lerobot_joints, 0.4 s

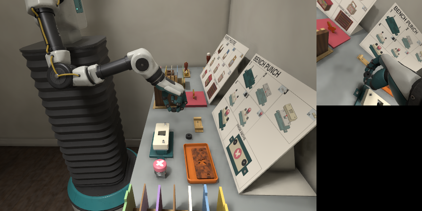R joints 5 21 100 20 -68 1, 476 -337 92, 0 0 -100, 100 4 0, 16, tips 16 30 124, 24 61 126, 6 60 125, -10 41 57, -21 40 52. Torso joints 451. Base. Camera 439 -998 460, -3 88 -47, 100 0 -7
{"j1.pos": 5.2, "j2.pos": 21.0, "j3.pos": 100.0, "j4.pos": 20.5, "j5.pos": -67.6, "j6.pos": 1.5, "grip.pos": 16, "thumb_x.pos": 15.6, "thumb_y.pos": 30.0, "thumb_z.pos": 124.0, "index_x.pos": 24.3, "index_y.pos": 61.0, "index_z.pos": 125.8, "middle_x.pos": 6.4, "middle_y.pos": 60.4, "middle_z.pos": 125.0, "ring_x.pos": -9.5, "ring_y.pos": 41.3, "ring_z.pos": 57.0, "little_x.pos": -21.4, "little_y.pos": 40.2, "little_z.pos": 51.8, "t1.pos": 451.3, "forward.pos": 0.0, "left.pos": 0.0, "turn_left.pos": 0.0}

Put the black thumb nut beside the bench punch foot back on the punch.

{"j1.pos": 6.4, "j2.pos": 36.5, "j3.pos": 96.0, "j4.pos": 56.9, "j5.pos": -69.9, "j6.pos": -34.0, "grip.pos": 0, "thumb_x.pos": 17.7, "thumb_y.pos": 45.9, "thumb_z.pos": 119.1, "index_x.pos": 22.1, "index_y.pos": 51.6, "index_z.pos": 122.6, "middle_x.pos": 6.2, "middle_y.pos": 54.7, "middle_z.pos": 122.5, "ring_x.pos": -10.5, "ring_y.pos": 42.1, "ring_z.pos": 56.1, "little_x.pos": -21.4, "little_y.pos": 41.1, "little_z.pos": 50.8, "t1.pos": 451.3, "forward.pos": -0.1, "left.pos": -0.1, "turn_left.pos": 0.0}
